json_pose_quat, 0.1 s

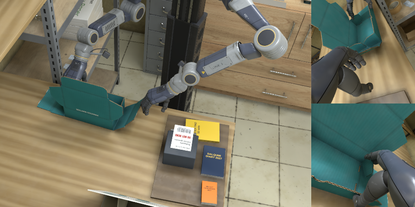R 460 -229 913, 12 4 -99, 99 4 12, 96, tips 10 -1 121, 22 113 121, -4 121 122, -14 115 119, -31 112 97. L 408 103 944, 7 1 -100, -41 91 -2, 47, tips 15 -16 125, 21 -77 125, 4 -78 125, -13 -79 122, -28 -80 109. Base. Camera 1413 524 2174, -62 -26 -74, -45 89 6
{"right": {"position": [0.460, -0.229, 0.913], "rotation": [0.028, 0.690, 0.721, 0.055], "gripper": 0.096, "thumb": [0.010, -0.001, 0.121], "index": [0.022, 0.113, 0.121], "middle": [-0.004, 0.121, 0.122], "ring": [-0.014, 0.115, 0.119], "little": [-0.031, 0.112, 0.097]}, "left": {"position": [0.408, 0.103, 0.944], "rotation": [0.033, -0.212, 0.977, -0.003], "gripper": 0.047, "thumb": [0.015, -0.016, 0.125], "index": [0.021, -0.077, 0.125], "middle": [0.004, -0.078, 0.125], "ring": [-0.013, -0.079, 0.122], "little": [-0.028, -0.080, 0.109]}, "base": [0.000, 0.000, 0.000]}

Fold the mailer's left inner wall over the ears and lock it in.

{"right": {"position": [0.458, -0.229, 0.906], "rotation": [0.014, 0.691, 0.721, 0.046], "gripper": 0.089, "thumb": [0.010, 0.000, 0.122], "index": [0.022, 0.114, 0.121], "middle": [-0.004, 0.110, 0.126], "ring": [-0.013, 0.116, 0.118], "little": [-0.031, 0.111, 0.097]}, "left": {"position": [0.409, 0.102, 0.944], "index": [0.021, -0.078, 0.125], "ring": [-0.013, -0.078, 0.122], "little": [-0.028, -0.081, 0.109]}}
